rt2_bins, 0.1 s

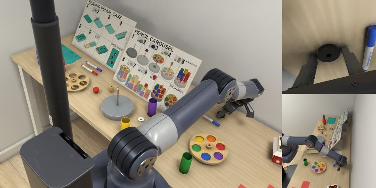R 714 19 16, -2 41 -91, -100 -3 1, 48. Base. Camera -310 -324 907, 59 50 -63, 69 -72 7

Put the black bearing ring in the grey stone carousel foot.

0 128 128 128 128 128 128 179 128 128 128
